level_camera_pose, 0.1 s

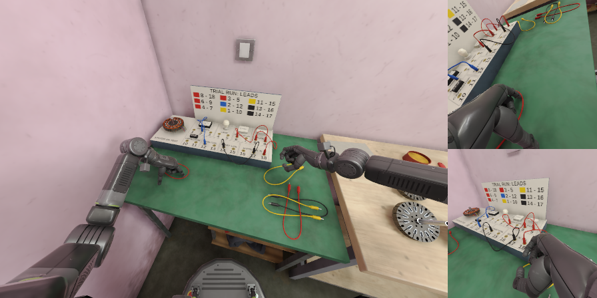R 231 470 385, -67 74 3, 3 -1 100, 12, tips 17 28 107, 17 66 107, 6 43 74, -10 40 66, -21 39 59. L -242 587 389, -6 98 -19, -87 -14 -48, 65, tips 15 8 124, 15 -101 125, 6 -44 74, -10 -40 66, -22 -39 60. Base. Head 0 45. Camera 1460, 0 71 70, 100 0 0
R558617346433574503503499600012t500500500i500500500m500500500r500500500l500500500 L439647347494598481413486452065t500500500i500500500m500500500r500500500l500500500 B500500500 E500500

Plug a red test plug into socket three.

Rt500501500m500500501 L443647343494598481413486452065t500499501r500500501l500501500
